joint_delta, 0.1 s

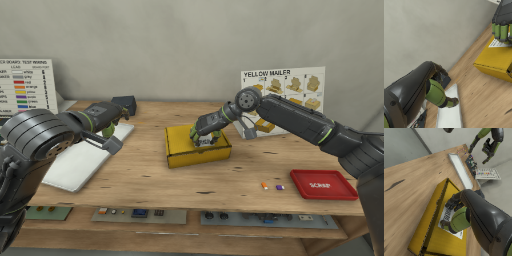R joints 82 39 -74 95 100 -63 -45, 505 -67 90, 24 3 -97, -6 100 2, 37, tips 15 21 124, 20 73 125, 4 73 125, -13 74 122, -27 76 109. L joints 48 42 -22 137 35 -98 29, 471 203 192, 45 8 -89, -86 28 -42, 45, tips 15 -6 125, 15 -88 126, 6 -43 74, -10 -41 65, -22 -39 59. Torso joints 302. Base. Head -2 39. Camera 107 -3 482, 78 -3 -63, -4 -100 0

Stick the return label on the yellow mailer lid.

R497498497497500497498501t500499500i501501500m500500500r500500500l500500500 L500500500499500500500499t500499500i500500500m500500500r500500500l500500500 B500500500 E500500
